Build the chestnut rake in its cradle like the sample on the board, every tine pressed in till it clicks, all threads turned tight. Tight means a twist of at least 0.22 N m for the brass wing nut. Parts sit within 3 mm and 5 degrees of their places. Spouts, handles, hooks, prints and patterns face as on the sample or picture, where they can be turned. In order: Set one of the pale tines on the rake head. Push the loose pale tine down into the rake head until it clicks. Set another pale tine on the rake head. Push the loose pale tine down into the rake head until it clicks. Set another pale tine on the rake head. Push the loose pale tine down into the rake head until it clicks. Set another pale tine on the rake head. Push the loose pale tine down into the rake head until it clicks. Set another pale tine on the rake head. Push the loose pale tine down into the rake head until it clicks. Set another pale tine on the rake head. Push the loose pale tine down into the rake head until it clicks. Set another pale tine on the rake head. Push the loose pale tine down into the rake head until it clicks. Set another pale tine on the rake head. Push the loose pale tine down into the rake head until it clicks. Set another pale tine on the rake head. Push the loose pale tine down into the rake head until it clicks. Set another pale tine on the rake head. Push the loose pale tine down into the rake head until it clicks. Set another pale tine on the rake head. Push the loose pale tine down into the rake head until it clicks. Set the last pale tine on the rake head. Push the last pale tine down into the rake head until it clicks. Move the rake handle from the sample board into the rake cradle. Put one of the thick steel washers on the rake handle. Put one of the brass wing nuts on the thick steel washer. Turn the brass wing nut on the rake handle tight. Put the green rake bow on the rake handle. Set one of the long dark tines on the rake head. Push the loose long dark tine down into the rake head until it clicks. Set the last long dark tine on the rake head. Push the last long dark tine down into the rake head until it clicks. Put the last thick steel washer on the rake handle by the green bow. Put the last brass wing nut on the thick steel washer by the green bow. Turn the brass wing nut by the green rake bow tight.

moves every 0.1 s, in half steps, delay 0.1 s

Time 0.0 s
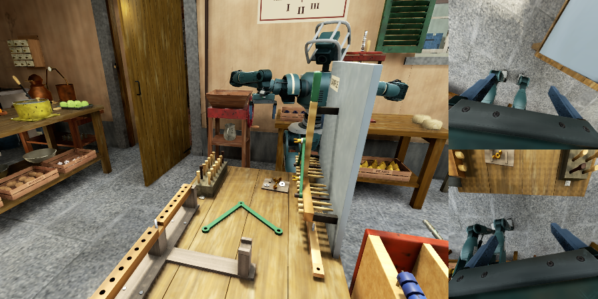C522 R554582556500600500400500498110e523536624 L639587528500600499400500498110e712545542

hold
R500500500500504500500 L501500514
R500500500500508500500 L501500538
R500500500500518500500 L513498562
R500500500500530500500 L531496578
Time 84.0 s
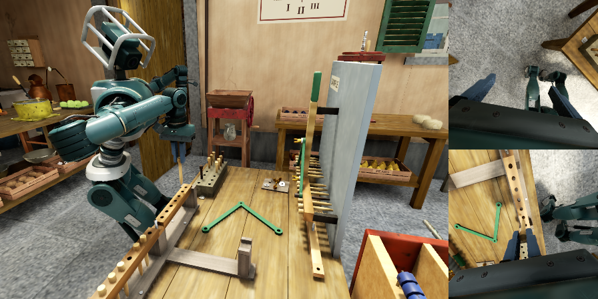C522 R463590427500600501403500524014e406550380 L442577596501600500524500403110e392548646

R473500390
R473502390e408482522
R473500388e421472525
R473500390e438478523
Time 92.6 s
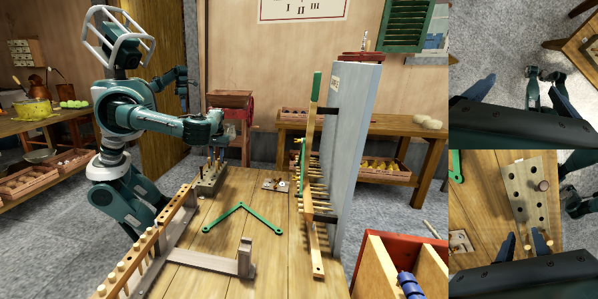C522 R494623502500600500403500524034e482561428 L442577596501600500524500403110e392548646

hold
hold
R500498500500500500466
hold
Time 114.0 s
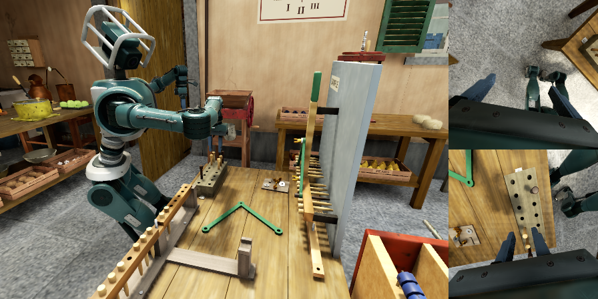C522 R495608508500600499403500525034e484554431 L442577596501600500524500403110e392548646

R515540537
R506544517
R503530505
hold
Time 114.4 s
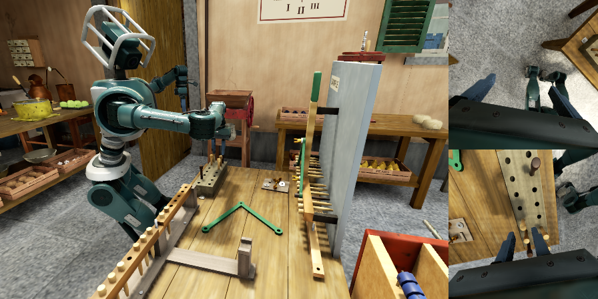C522 R496615511500600500403500524034e486558437 L442577596501600500524500403110e392548646

hold
hold
hold
R500518500
R500536500
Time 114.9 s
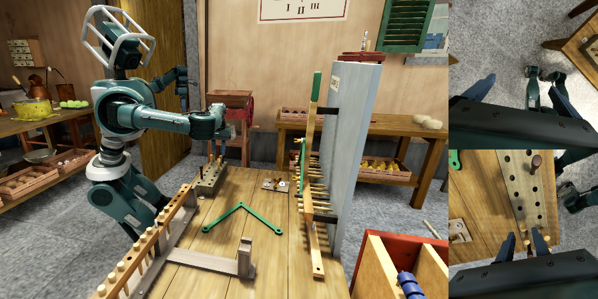C522 R496616511500600500403500524034e486559437 L442577596501600500524500403110e392548646

R500544500
R502540499
R500524500
R500510500
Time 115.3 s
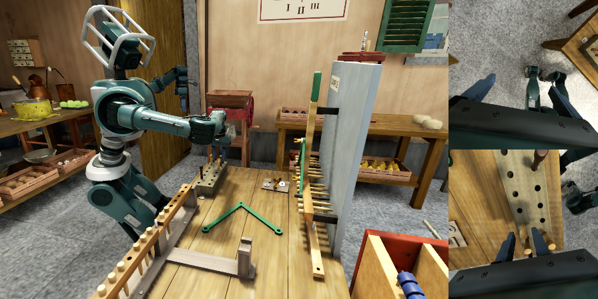C522 R496624511500600500403500524034e485563437 L442577596501600500524500403110e392548646

hold
R500500500500500500466
hold
hold
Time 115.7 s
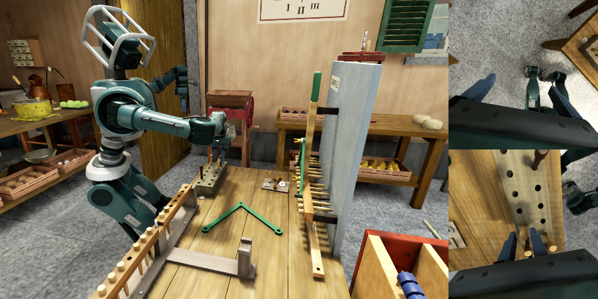C522 R496624511500600500403500524019e485563437 L442577596501600500524500403110e392548646

hold
hold
hold
R500496500
R500476500
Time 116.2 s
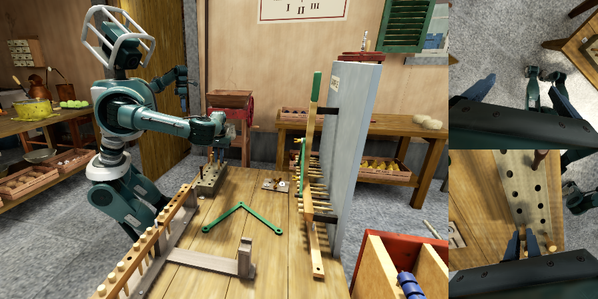C522 R496624511500600500403500524014e485563437 L442577596501600500524500403110e392548646

R500450500
R500422500
R499404498
R495398491e501446493
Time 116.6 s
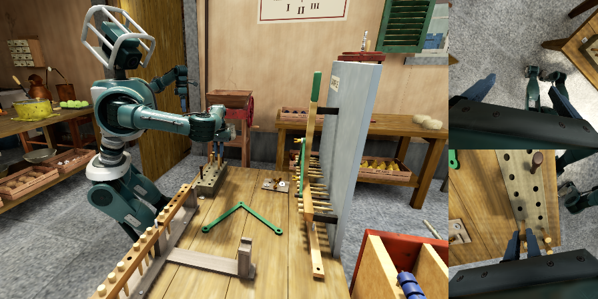C522 R496611511500600500403500524014e486556436 L442577596501600500524500403110e392548646

R490402476
R482418451
R473442429
R466466412
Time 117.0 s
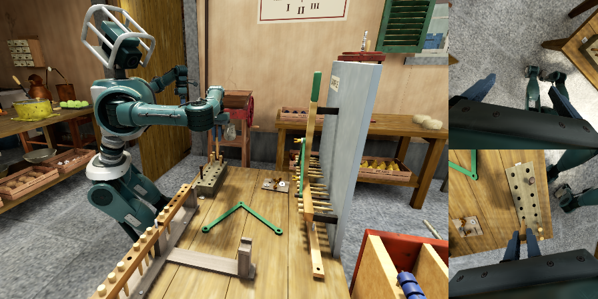C522 R493592504500600500403500524014e483547427 L442577596501600500524500403110e392548646

R465486404
R463498400
R463502400
R463502400
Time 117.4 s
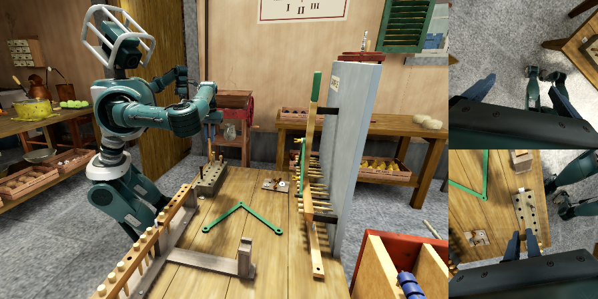C522 R486589483500600500403500524014e471548408 L442577596501600500524500403110e392548646

R463502400
R462500403
R462500403
R463500400
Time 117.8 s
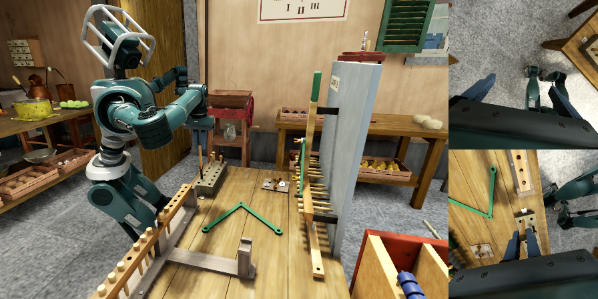C522 R477589460500600500403500524014e450549390 L442577596501600500524500403110e392548646

R463500400
R463500400500500500500
R463500400e370508469
R463500400e372514482
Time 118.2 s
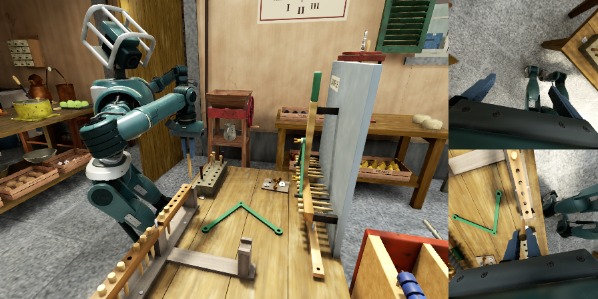C522 R469590438500600500403500524014e422550381 L442577596501600500524500403110e392548646

R465500404e380516498
R465504410e395510506
R469508421e411498509
R478520444e434488511
